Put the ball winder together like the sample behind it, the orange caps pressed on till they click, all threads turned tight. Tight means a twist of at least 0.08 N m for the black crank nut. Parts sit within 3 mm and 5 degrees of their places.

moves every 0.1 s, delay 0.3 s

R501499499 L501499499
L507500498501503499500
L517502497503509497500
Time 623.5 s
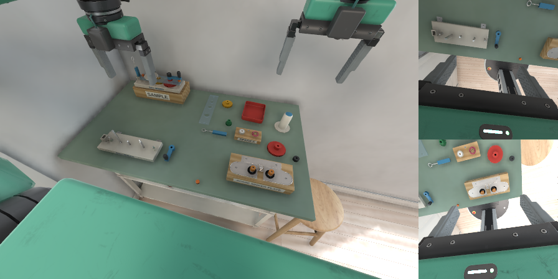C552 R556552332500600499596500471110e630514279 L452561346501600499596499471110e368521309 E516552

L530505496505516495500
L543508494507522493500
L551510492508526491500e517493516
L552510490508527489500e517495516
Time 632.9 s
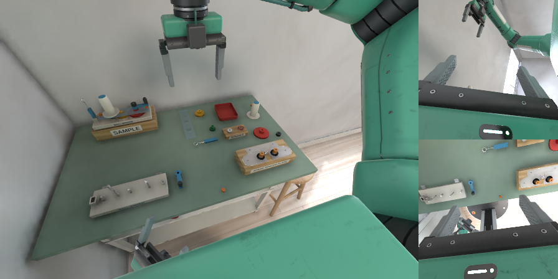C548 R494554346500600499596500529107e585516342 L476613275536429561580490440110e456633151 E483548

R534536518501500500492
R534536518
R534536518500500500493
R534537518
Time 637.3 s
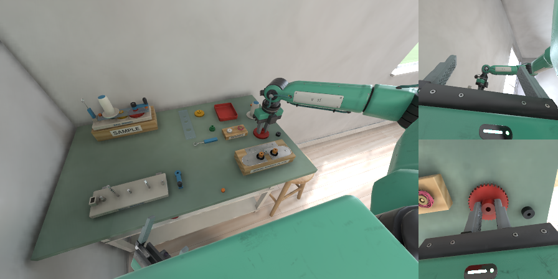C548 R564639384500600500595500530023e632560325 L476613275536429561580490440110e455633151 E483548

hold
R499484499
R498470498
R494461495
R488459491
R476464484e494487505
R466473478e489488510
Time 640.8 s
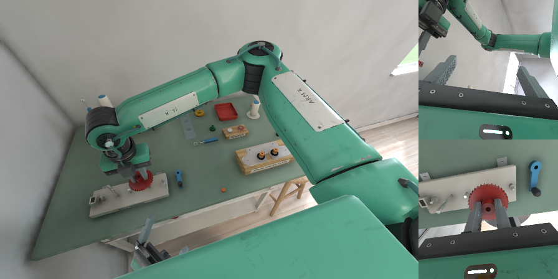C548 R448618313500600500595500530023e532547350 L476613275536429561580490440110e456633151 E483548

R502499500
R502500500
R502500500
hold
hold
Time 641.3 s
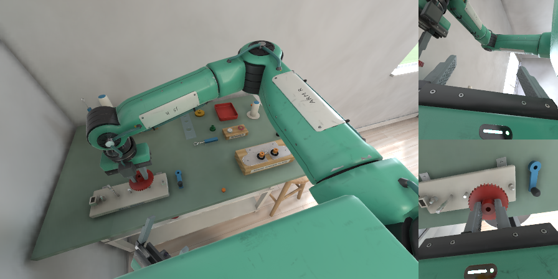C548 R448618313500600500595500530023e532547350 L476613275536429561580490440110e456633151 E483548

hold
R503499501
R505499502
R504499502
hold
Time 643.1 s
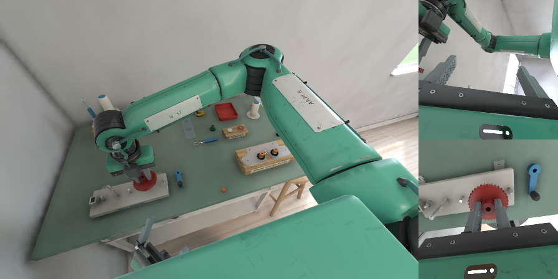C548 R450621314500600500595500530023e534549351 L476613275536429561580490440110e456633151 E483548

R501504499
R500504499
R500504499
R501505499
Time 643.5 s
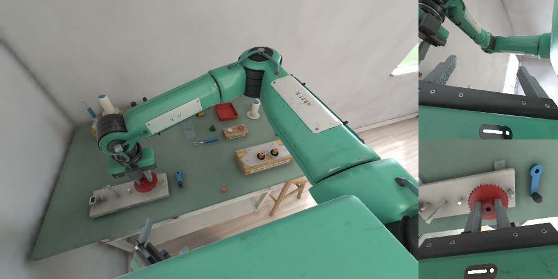C548 R450624314500600500595500530023e533550351 L476613275536429561580490440110e456633151 E483548

R501505499
R500504500
R500504500
R501505499
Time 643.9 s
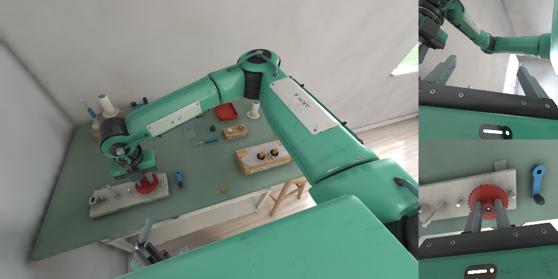C548 R450626314500600500595500530023e533552351 L476613275536429561580490440110e456633151 E483548

R501505499
R500504499
R500504499
R501504499
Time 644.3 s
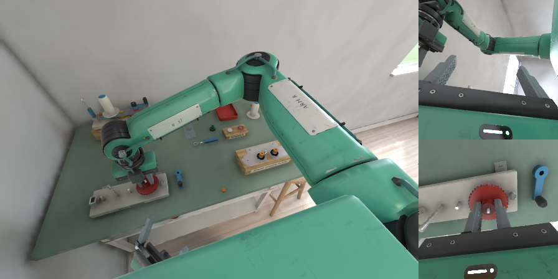C548 R450629314500600500595500530023e533553351 L476613275536429561580490440110e456633151 E483548

R501504499
R500504500
R500505500
R501503499
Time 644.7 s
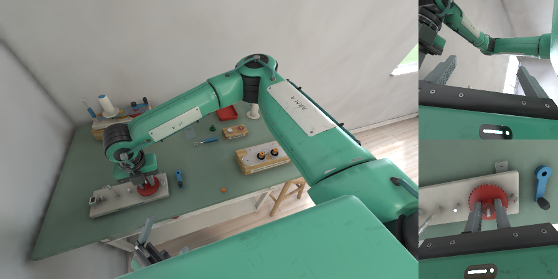C548 R450631314500600500595500530023e533555351 L476613275536429561580490440110e456633151 E483548

R501501499
hold
hold
R500499499501501500510
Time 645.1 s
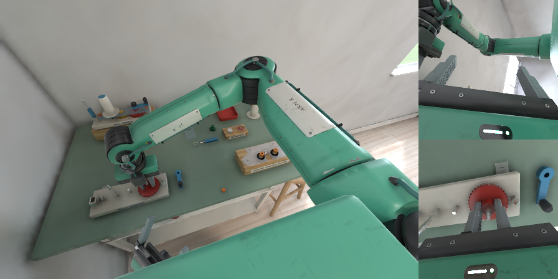C548 R450633314500600500595500530023e532556351 L476613275536429561580490440110e456633151 E483548

R500499499501501500508
R501497499500500500500
R501487500
R502475502e504484500
R505469510e510481501
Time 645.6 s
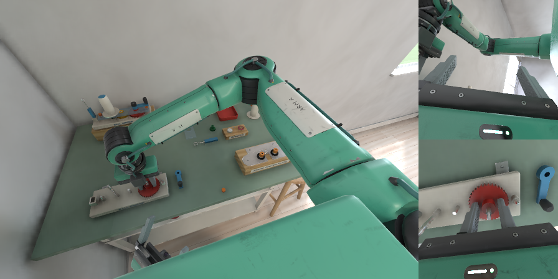C548 R450633314500600501596500529033e532556351 L476613275536429561580490440110e456633151 E483548

R509471521e519483503
R514484535
R517496544500500500503
R518503547
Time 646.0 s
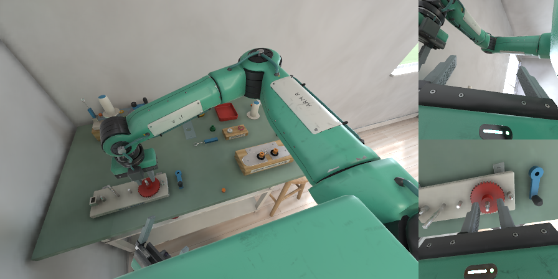C548 R450626315500600500596500529031e535550351 L476613275536429561580490440110e456633151 E483548

R518504547
R518504546
R518503546
R518503547
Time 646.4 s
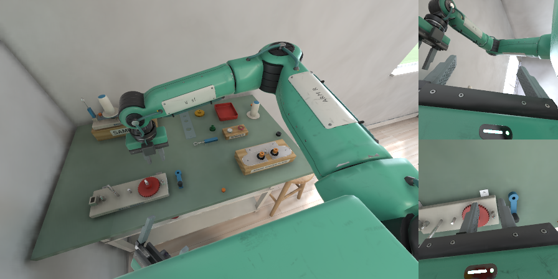C548 R457621334500600500596500529034e547549354 L476613275536429561580490440110e456633151 E483548

R518504547501500500503
R518504547
R517504547e511502500
R517504547
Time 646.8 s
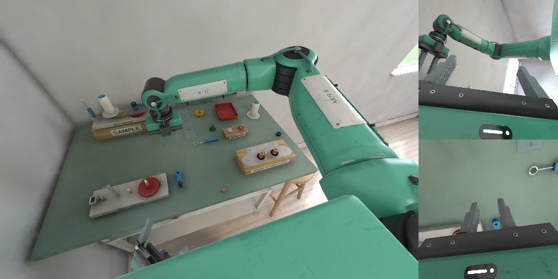C548 R465623355500600500596500529034e557552355 L476613275536429561580490440110e456633151 E483548

R517503546
R518503546500501500500
R518503546
R517504547501500500503
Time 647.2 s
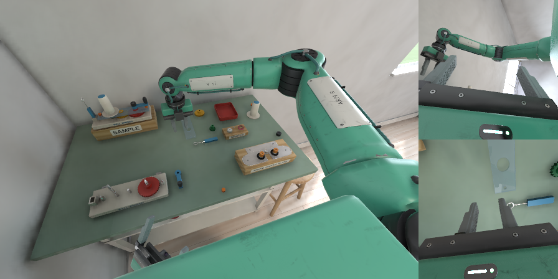C548 R473625377500600500596500529037e562553355 L476613275536429561580490440110e456633151 E483548

R517504547
R517504545
R516503542
R511502532
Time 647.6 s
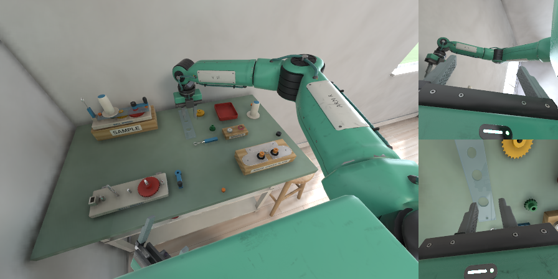C548 R481627398500600500596500529040e563557355 L476613275536429561580490440110e456633151 E483548

R507501521
R504500512
R503499507
hold
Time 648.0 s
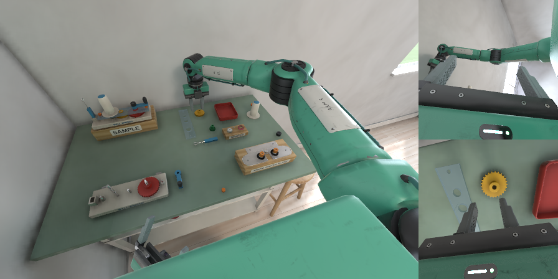C548 R488629416500600500596500529040e558560355 L476613275536429561580490440110e456632150 E483548

R500499500
hold
hold
hold
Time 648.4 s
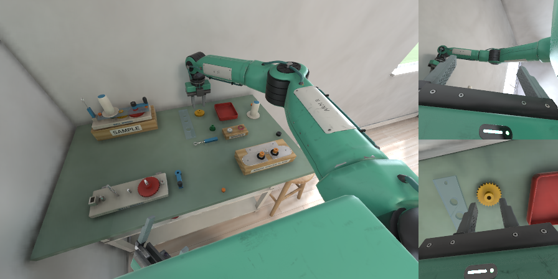C548 R490629420500600501596500529040e556561355 L476613275536429561580490440110e456632150 E483548

hold
hold
R499498499
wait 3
R502508500499500500500
R503516501
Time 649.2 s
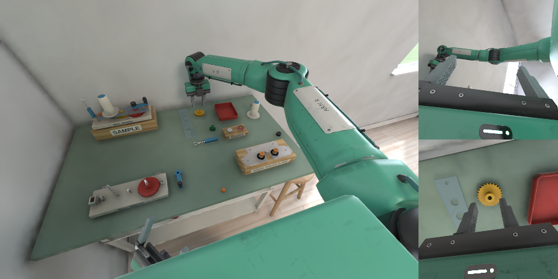C548 R489629420500600501596500529040e555561355 L476613275536429561580490440110e456632151 E483548

R502517500
R500513499
R500510499
R500507499
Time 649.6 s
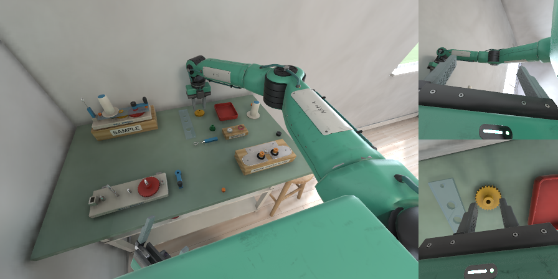C548 R490633420500600500596500529040e555563355 L476613275536429561580490440110e456633151 E483548

hold
hold
R500498499500500500460
hold
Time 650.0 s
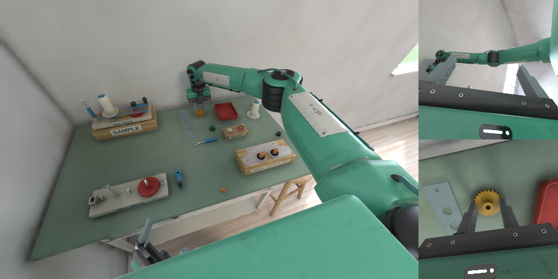C548 R490638420500600500596500529040e554566355 L476613275536429561580490440110e456632150 E483548

R500499499
hold
hold
hold
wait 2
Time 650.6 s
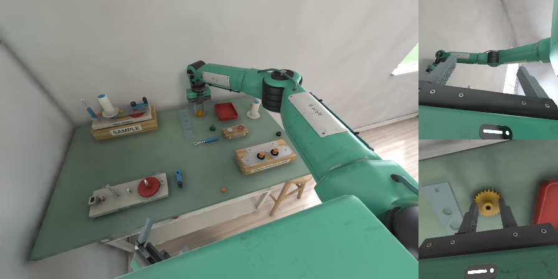C548 R490638420500600500596500529026e554566355 L476613275536429561580490440110e456632150 E483548

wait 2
R499486496
R496474490
R489475475
R483483461e510484501
R479488455
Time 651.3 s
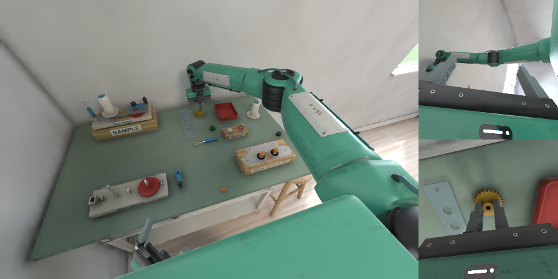C548 R490638420500600499596500529019e555565355 L476613275536429561580490440110e456632150 E483548

R477491453
R477494452
R478493452
R478493452
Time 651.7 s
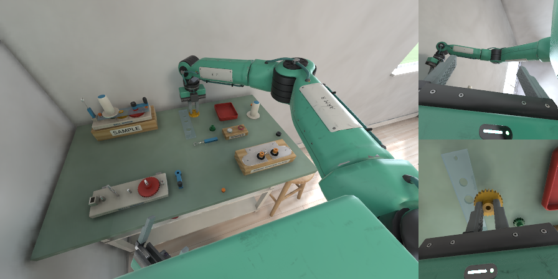C548 R483628406500600500596500529019e560558355 L476613275536429561580490440110e456633151 E483548

R477494452
R477494453
R477493453
R478493453
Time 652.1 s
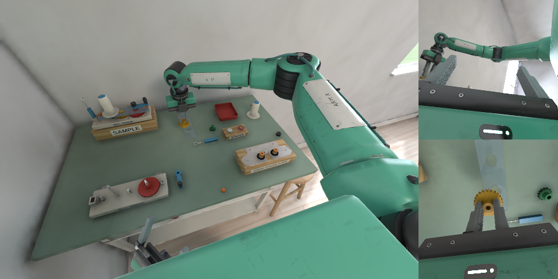C548 R473626385500600500596500529019e559555355 L476613275536429561580490440110e456633151 E483548

R478494453
R477494452
R478493453
R478493453e473491495
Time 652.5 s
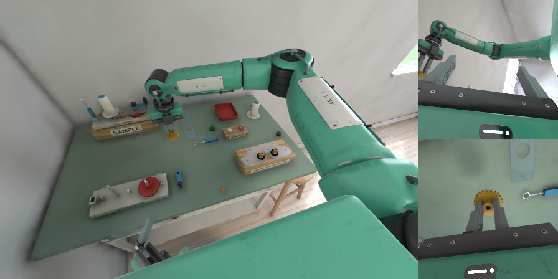C548 R463623365500600500596500529019e554552355 L476613275536429561580490440110e456633151 E483548

R478493453500500500500e472491494
R478493453
R478494453
R478494453
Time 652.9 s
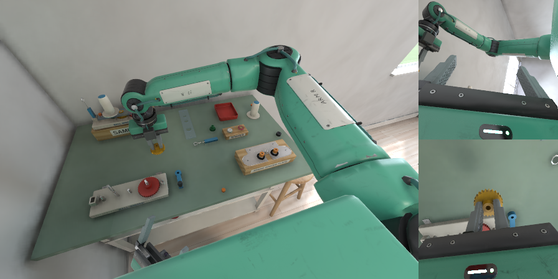C548 R454621347500600500596500529019e543549353 L476613275536429561580490440110e456633151 E483548

R478495454
R481504460
R486514469
R492519482
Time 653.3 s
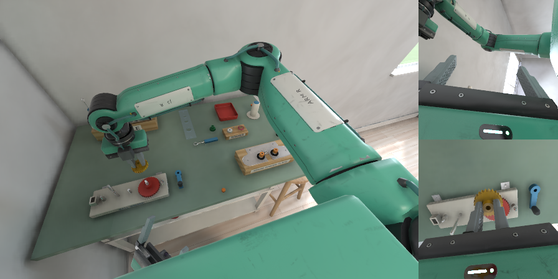C548 R442618323500600500596500529019e530547349 L476613275536429561580490440110e456633151 E483548

R497519493
R501512498
hold
hold
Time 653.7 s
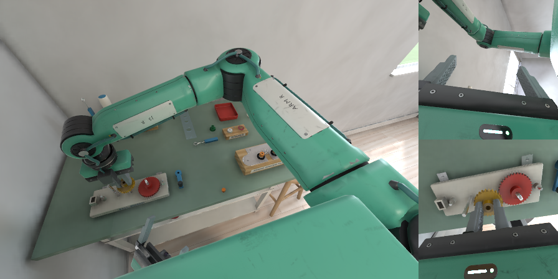C548 R436622311500600500596500529019e519550346 L476613275536429561580490440110e456633151 E483548

hold
hold
hold
R501499500
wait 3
R501500500
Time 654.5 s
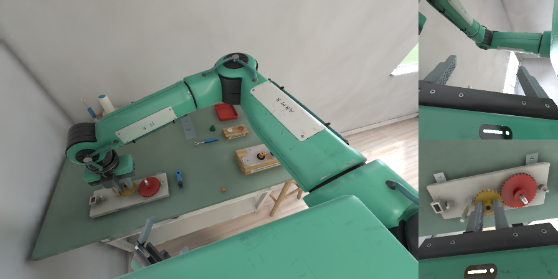C548 R435626310500600500596500529019e519552346 L476613275536429561580490440110e456633151 E483548

R501501500
R501502500
R501503499
R501504499
R501504499
R501504499
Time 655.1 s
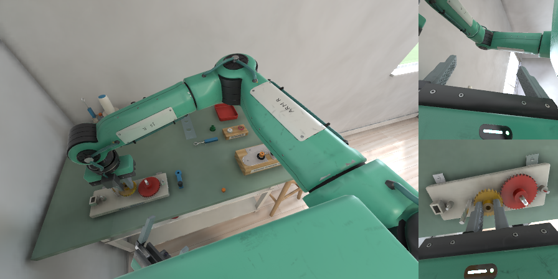C548 R435627310500600500596500529019e519552346 L476613275536429561580490440110e456633151 E483548

R501504499
R501504500
R501504500
R501504499
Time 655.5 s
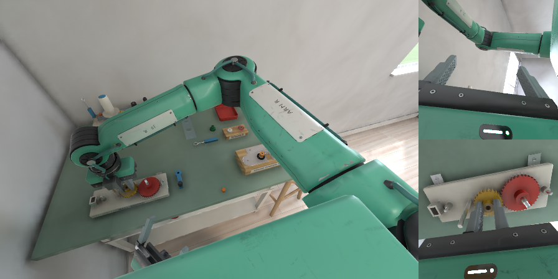C548 R435629310500600500596500529019e519554346 L476613275536429561580490440110e456633151 E483548

R501504499
R501504500
R501504500
hold
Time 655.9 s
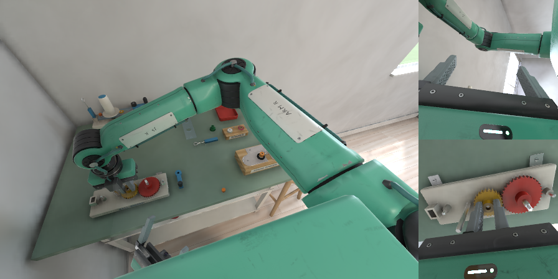C548 R435631310500600500596500529019e518555346 L476613275536429561580490440110e456633151 E483548

R501500499
hold
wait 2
R501500499500500500510
R501500500500500500509
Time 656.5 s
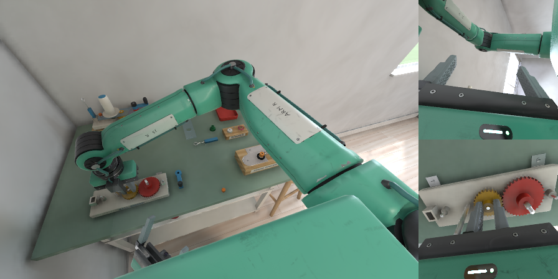C548 R435633310500600500596500529019e518556346 L476613275536429561580490440110e456633151 E483548

hold
hold
R501496499
R502485500
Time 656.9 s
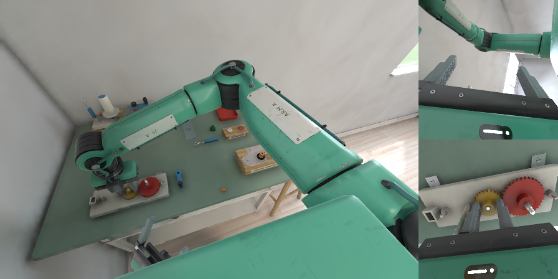C548 R435633310500600500596500529028e518556346 L476613275536429561580490440110e456633151 E483548

R503473502
R509467509
R517468517
R526478528
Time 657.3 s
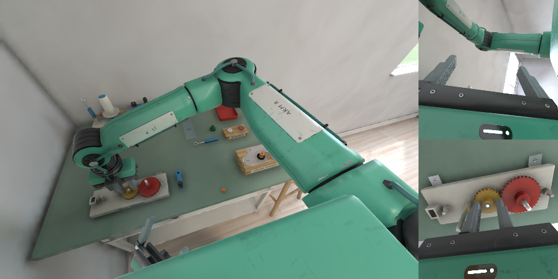C548 R436629310500600500596500529028e519555346 L476613275536429561580490440110e456633151 E483548

R532491536500500500503
R535500540e540498511
R535505540e540499509
R535506539
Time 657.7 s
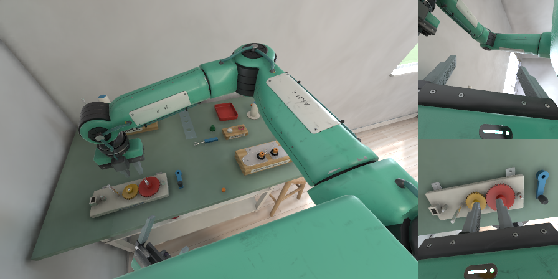C548 R444618320500600500596500529028e529548349 L476613275536429561580490440110e456633151 E483548

R535506539
R534506539
R534506539500500499503
R534506539
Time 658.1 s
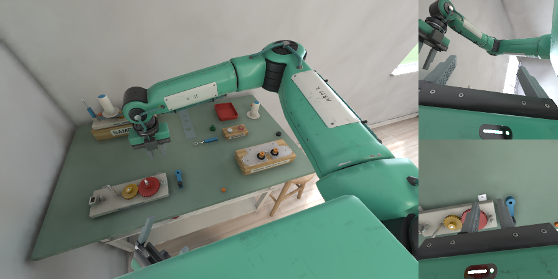C548 R459620338500600500596500529031e547548354 L476613275536429561580490440110e456633151 E483548

R534506540
R534506540
R534506539e530502497
R534506539
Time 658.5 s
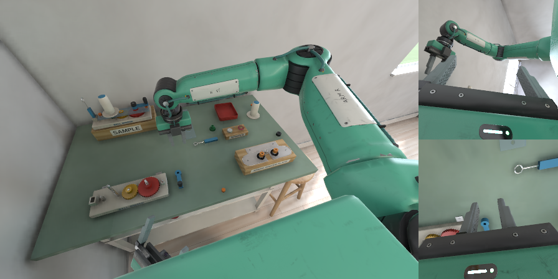C548 R473623353500600499596500529034e564550355 L476613275536429561580490440110e456633151 E483548

R534505539501499500500
R533506539
R532506537
R525504529
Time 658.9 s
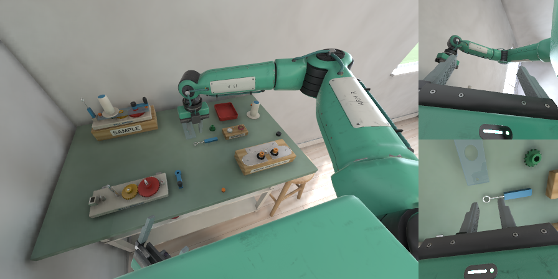C548 R488626371500600499596500529034e577552353 L476613275536429561580490440110e456633151 E483548

R517502519500501500503
R510501512
R506500507501500500500
R503499503
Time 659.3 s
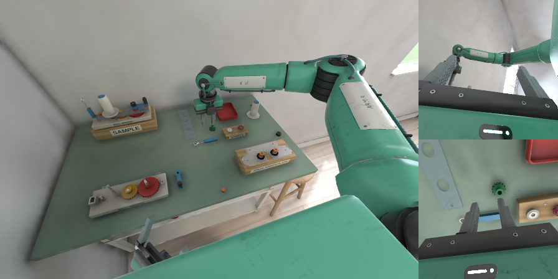C548 R501629387500600500596500530034e585555352 L476613275536429561580490440110e456633151 E483548

hold
hold
hold
hold
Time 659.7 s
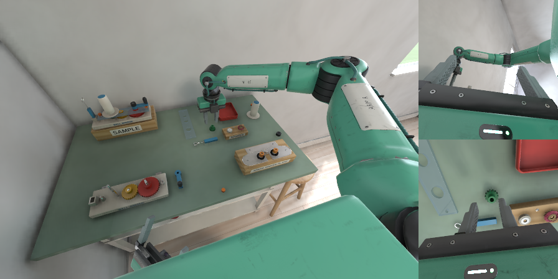C548 R505630391500600500596500529037e587556351 L476613275536429561580490440110e456633151 E483548

hold
R499499498
R498499498
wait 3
R504506499
R508514500
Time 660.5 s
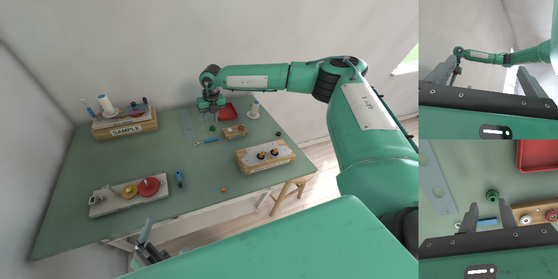C548 R504630391500600500596500529037e587556351 L476613275536429561580490440110e456633151 E483548

R506516500
R502513500e500504500
R500509499e497501501
R500506498
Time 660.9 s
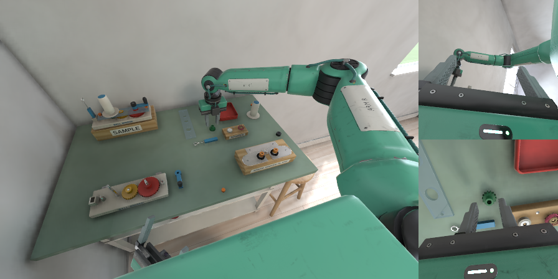C548 R507634391500600500596500529037e588557351 L476613275536429561580490440110e456633151 E483548

R500503499
hold
hold
R499499498500500500463
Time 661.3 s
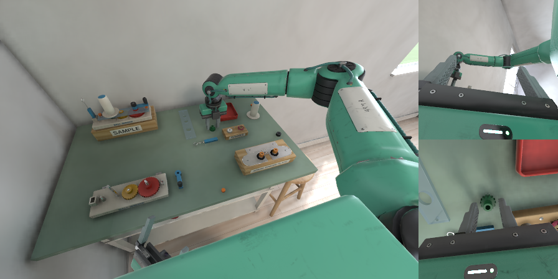C548 R507638391500600500596500529037e588559351 L476613275536429561580490440110e456633151 E483548

hold
hold
hold
hold
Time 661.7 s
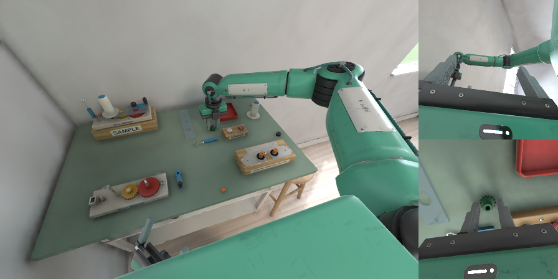C548 R507638391500600500596500529021e588559351 L476613275536429561580490440110e456633151 E483548

hold
R494487493
R487477485
R476478474
R467485464
R462488460
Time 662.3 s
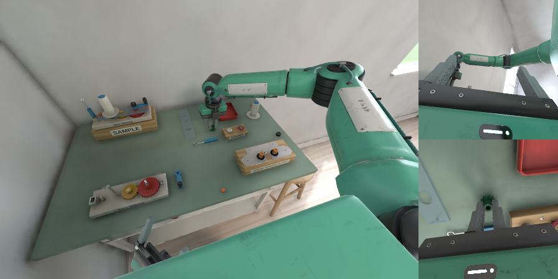C548 R506637389500600500596500529015e587558351 L476613275536429561580490440110e456633151 E483548

R462488460
R463488460e471491504
R463489460
R463489460
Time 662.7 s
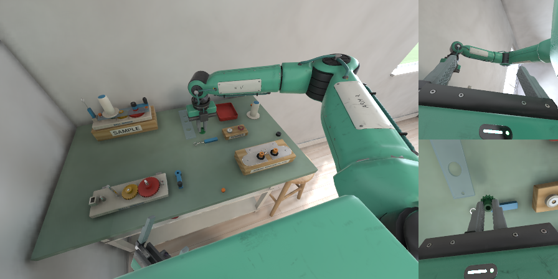C548 R495630378500600500596500529015e581555353 L476613275536429561580490440110e456633151 E483548

R462488460
R462488460
R463488460
R464489460
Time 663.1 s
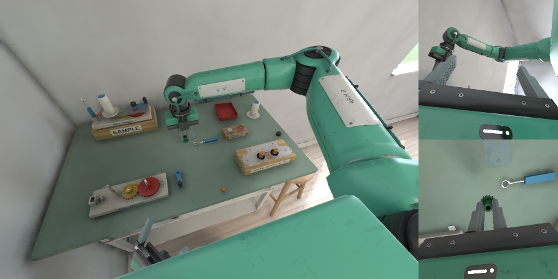C548 R476624359500600500596500529015e567551354 L476613275536429561580490440110e456633151 E483548

R463489460e457492494
R463488460
R463488461
R463489460
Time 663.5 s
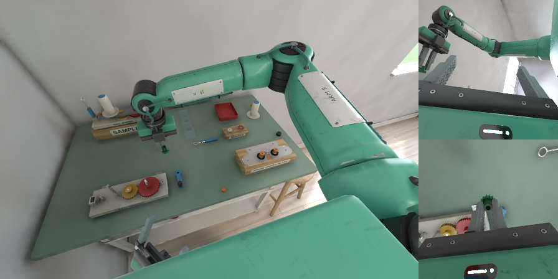C548 R459619342500600500596500529015e550548354 L476613275536429561580490440110e456633151 E483548

R463489460
R464489461
R466490463
R474496471
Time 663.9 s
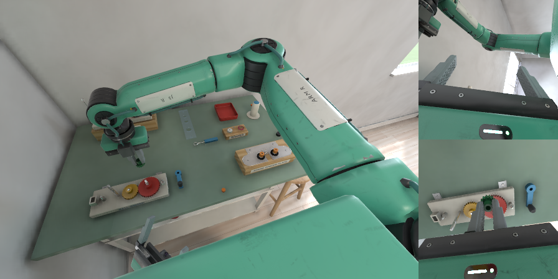C548 R442614324500600500596500529015e531545349 L476613275536429561580490440110e456633151 E483548

R483504481
R493504491
R499501497
hold
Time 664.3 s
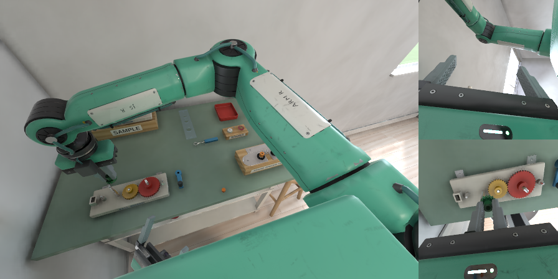C548 R429611310500600500596500529015e514544342 L476613275536429561580490440110e456633151 E483548

hold
hold
hold
R502499500
